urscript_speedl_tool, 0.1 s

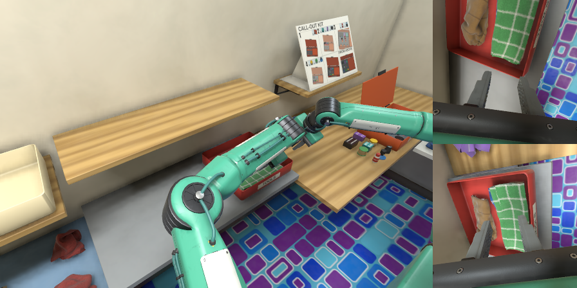R 294 572 748, -28 88 39, 52 48 -71, 40. L 143 571 636, -27 88 38, 52 47 -71, 41. Base. Camera 1605, 0 61 79, 100 1 0

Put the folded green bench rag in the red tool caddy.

speedl(in_tool([-0.008, 0.000, -0.041, 0.00, 0.00, 0.00]), a=5) # right
rq_move(163) # right
speedl(in_tool([0.008, -0.002, -0.041, 0.11, -0.03, 0.01]), a=5) # left
rq_move(161) # left
set_base([0.000, 0.000, 0.00])
